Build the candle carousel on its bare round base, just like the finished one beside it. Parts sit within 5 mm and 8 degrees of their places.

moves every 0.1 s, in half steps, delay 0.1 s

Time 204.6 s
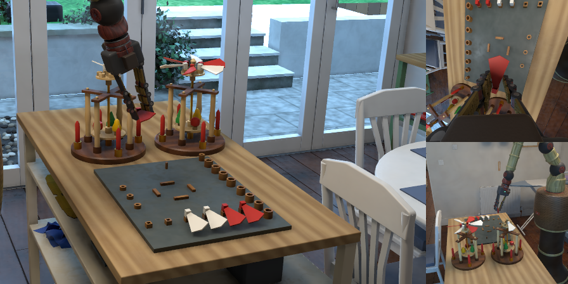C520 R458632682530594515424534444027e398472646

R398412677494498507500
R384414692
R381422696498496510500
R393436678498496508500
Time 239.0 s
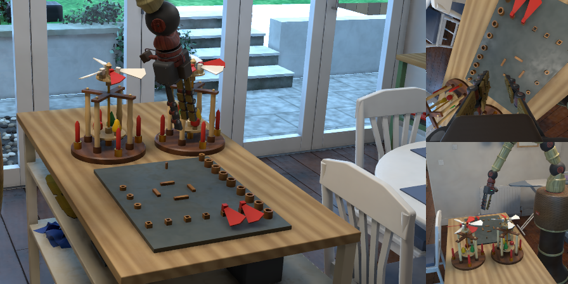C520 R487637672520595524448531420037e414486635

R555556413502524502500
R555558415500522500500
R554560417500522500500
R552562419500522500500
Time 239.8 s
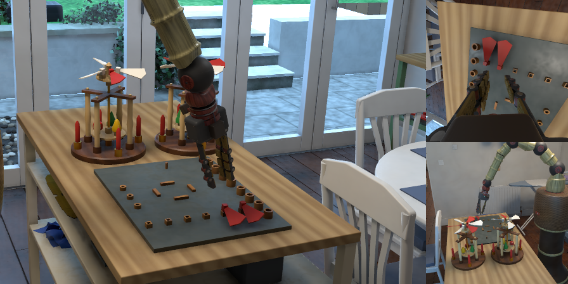C520 R511662638524595520425531441037e435510619

R515548477498508498500
R503526495
R498508502
hold
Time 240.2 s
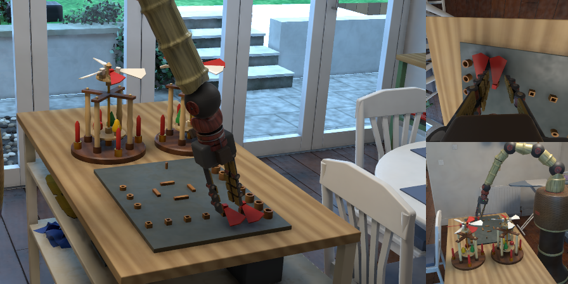C520 R515673632525595518422531446037e440520616

R496496499500500500500
hold
hold
hold
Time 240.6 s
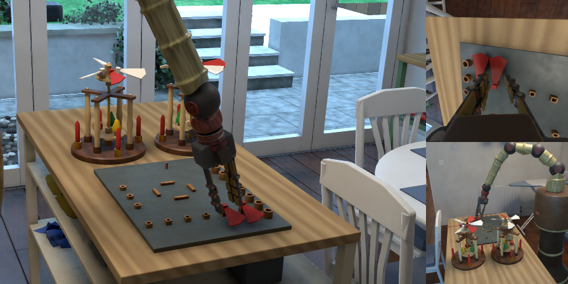C520 R516673632525595518422531446037e440520616

R496496501
hold
R493496503
R495494505
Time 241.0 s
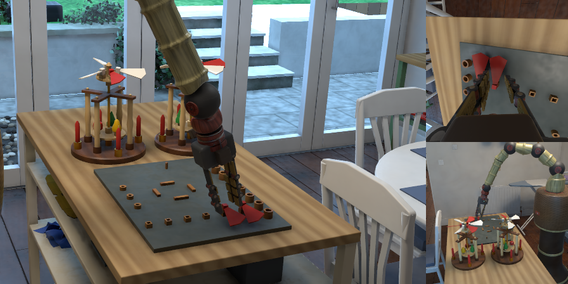C520 R515673632525595518422531446037e440520616

hold
R496496501
hold
hold
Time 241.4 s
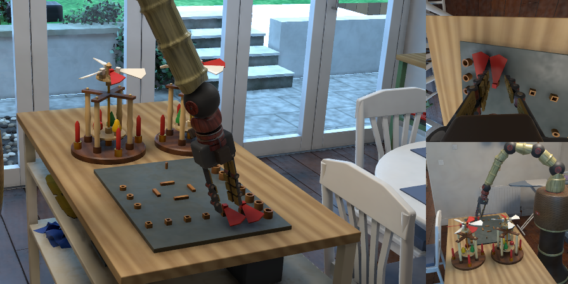C520 R515673633525595518422531446037e440519616

R502508502
R505520505502498502500
R507528508
R505522505500500500487
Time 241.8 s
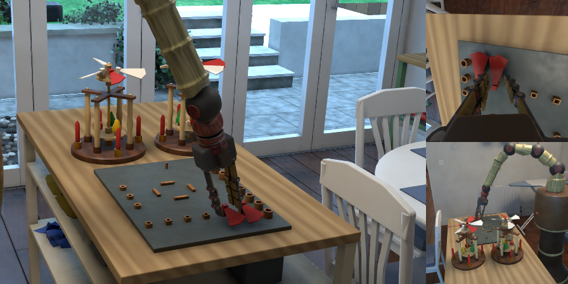C520 R516676633524595519422530445037e441522616

R499514504
hold
R496498501
hold
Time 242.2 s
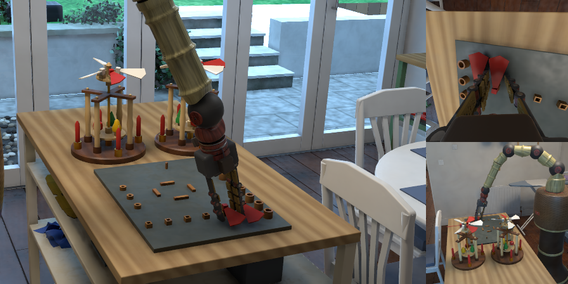C520 R517679634524595518422531446034e442525617

hold
hold
hold
R498494500500498500495
R498482500
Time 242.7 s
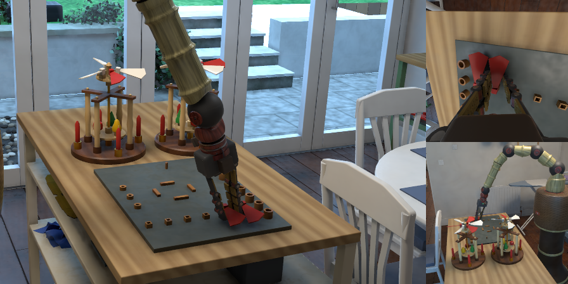C520 R517679634524595518422530446027e442525617

R496466499
R493450505498496498500
R485438511496490497500
R471426531490474498500
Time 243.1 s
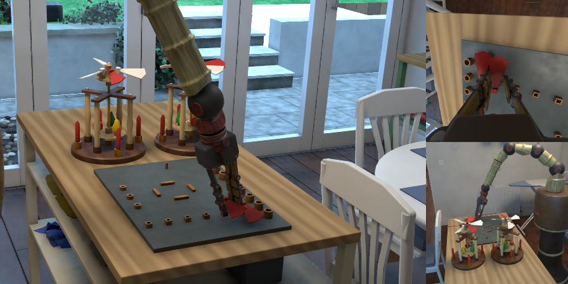C520 R517673635525595518423531444027e441521617

R457416548484456497500
R443410568478438495500
R432408580477426495500
R427410587474420497500
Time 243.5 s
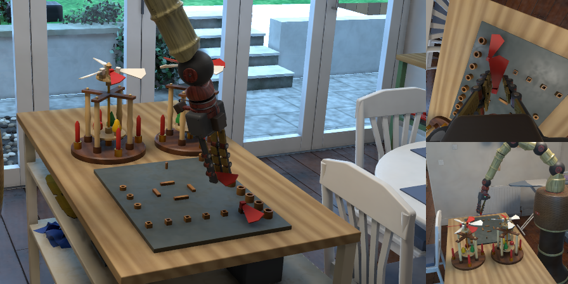C520 R508656645523596515448525419026e433506623

R424416588472416498500
R422422590474412499500
R421426592473410501500
R421430592475410501500
